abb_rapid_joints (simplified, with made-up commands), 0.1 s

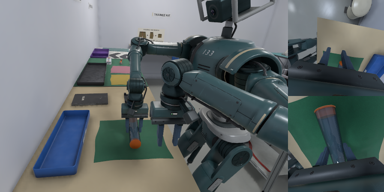R joints 94 3 -111 91 -86 69 -2, 393 53 38, 0 -1 -100, 100 -1 0, 45. L joints 73 79 -63 133 -85 100 -37, 316 301 170, 0 -1 -100, 100 -2 0, 34. Torso joints 415. Base. Camera 452 694 493, -13 -90 -41, -99 12 6
T_ROB_R: MoveAbsJ [93.9,2.5,-111.3,91.4,-86.4,69.3,-2.2], v10, fine, tool0;
T_ROB_R: g_MoveTo 45.5;
T_ROB_L: MoveAbsJ [73.0,78.8,-63.0,133.2,-84.8,99.6,-36.7], v10, fine, tool0;
T_ROB_L: g_MoveTo 34.4;
Set_torso [414.6];
Set_base [0.0,0.0,0.0];

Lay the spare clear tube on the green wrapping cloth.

T_ROB_R: MoveAbsJ [93.3,2.4,-111.8,91.1,-87.0,68.8,-2.1], v40, fine, tool0;
T_ROB_R: g_MoveTo 40.6;
